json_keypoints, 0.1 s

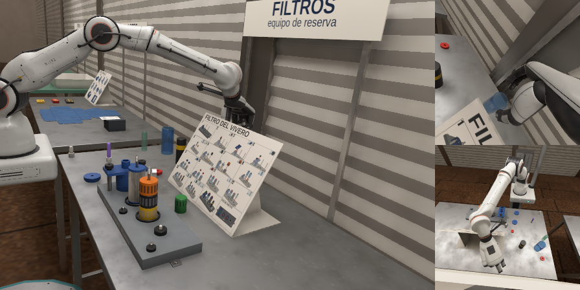R 817 -154 161, 0 0 -100, 86 50 0, 74, tips 22 19 176, 34 114 178, 9 115 178, -14 57 94, -30 56 85. Base. Camera 83 -1154 507, 53 79 -29, 84 -53 9
{"arm": {"points": [816.9, -154.8, 281.2, 776.3, -178.0, 161.1, 857.8, -130.7, 161.3], "thumb": [21.6, 19.0, 176.4], "index": [34.0, 114.1, 178.4], "middle": [9.3, 114.9, 177.9], "ring": [-13.8, 57.0, 93.9], "little": [-29.9, 55.5, 84.9]}, "base": [0.0, 0.0, 0.000]}

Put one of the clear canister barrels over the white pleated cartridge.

{"arm": {"points": [815.0, -155.1, 274.1, 774.1, -178.4, 154.1, 855.9, -131.1, 154.2], "thumb": [21.7, 18.7, 176.4], "index": [34.0, 114.2, 178.4], "ring": [-13.8, 57.0, 94.0], "little": [-29.5, 55.5, 84.9]}, "base": [0.0, 0.1, 0.000]}
